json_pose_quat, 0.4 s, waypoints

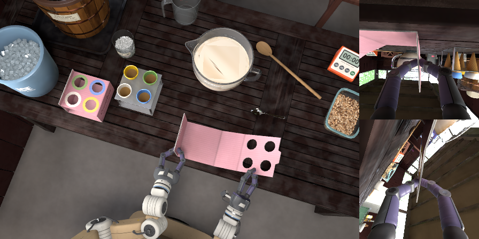R 538 -196 84, 98 -12 17, -6 64 77, 0, tips 0 -6 145, 0 7 146. L 516 97 64, 91 3 -41, -7 99 -9, 0, tips 0 6 146, 0 -7 146. Base. Camera 329 3 1389, 22 9 -97, 35 -94 -1
{"right": {"position": [0.538, -0.196, 0.084], "rotation": [0.710, 0.312, 0.563, 0.287], "gripper": 0.000, "thumb": [0.000, -0.006, 0.145], "index": [0.000, 0.007, 0.146]}, "left": {"position": [0.516, 0.097, 0.064], "rotation": [0.541, -0.056, 0.839, -0.019], "gripper": 0.000, "thumb": [0.000, 0.006, 0.146], "index": [0.000, -0.007, 0.146]}, "base": [0.000, 0.000, 0.000]}

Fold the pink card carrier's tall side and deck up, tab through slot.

{"right": {"position": [0.537, -0.152, 0.125], "rotation": [0.777, 0.106, 0.605, 0.136], "thumb": [0.000, 0.014, 0.133], "index": [0.000, -0.023, 0.127]}, "left": {"position": [0.518, 0.095, 0.060], "rotation": [0.539, -0.049, 0.841, 0.001], "thumb": [0.000, -0.015, 0.133], "index": [0.000, 0.024, 0.127]}}
